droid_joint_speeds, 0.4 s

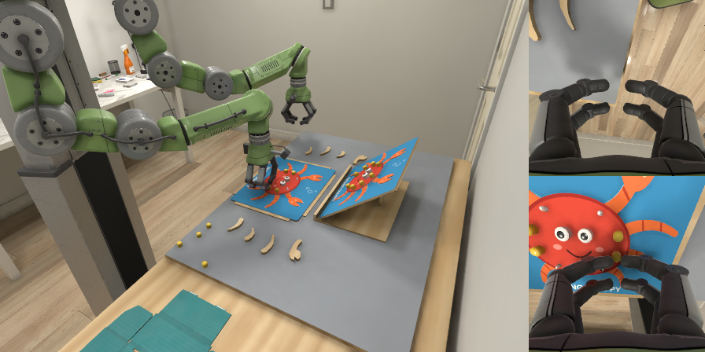R joints -37 -9 66 39 140 118 -76, 435 71 33, 1 1 -100, -28 -96 -1, 8, tips 18 -11 131, 18 13 131, -18 13 131, -18 -13 131. L joints 31 14 40 51 132 133 88, 514 457 74, 1 0 -100, -98 21 -1, 19, tips 18 17 131, 18 -17 131, -18 -17 130, -18 17 130. Torso joints 748. Base. Camera 606 -741 580, -17 83 -53, 98 16 -6

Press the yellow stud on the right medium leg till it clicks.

[0.00, 0.03, -0.05, -0.01, 0.02, -0.04, 0.03, 1.00, 0.000, 0.010, 0.000, 0.000, -0.013, 0.000, 0.000, -0.013, 0.000, 0.000, 0.014, 0.000, 0.00, 0.00, 0.00, 0.00, 0.00, 0.00, 0.00, 0.85, 0.000, 0.000, 0.000, 0.000, 0.000, 0.000, 0.000, 0.000, 0.000, 0.000, 0.000, 0.000, 0.000, 0.000, 0.000, 0.000]
